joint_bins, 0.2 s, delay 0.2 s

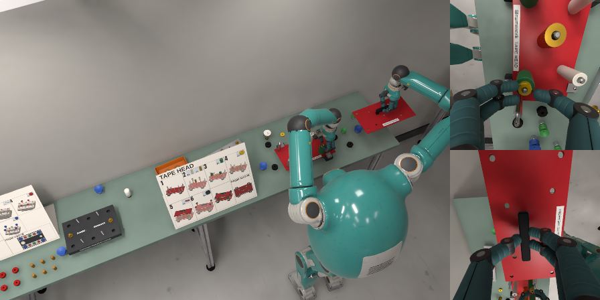R joints 104 98 -87 101 -72 90 24, 416 -432 1063, 0 0 -100, -100 0 0, 9, tips 0 -13 144, 12 12 146, -12 13 146. L joints 132 14 -115 85 -49 55 75, 401 -105 946, 1 1 -100, 100 1 1, 19, tips 0 21 129, 12 -17 131, -12 -15 131. Torso joints 475. Base. Camera -490 720 2639, 52 -18 -83, -38 -93 -4

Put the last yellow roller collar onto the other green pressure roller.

128 128 128 128 128 128 128 0 128 128 128 128 128 128 128 128 128 125 136 123 116 133 136 131 58 128 128 128 128 128 128 128 128 128 128 128 128 128
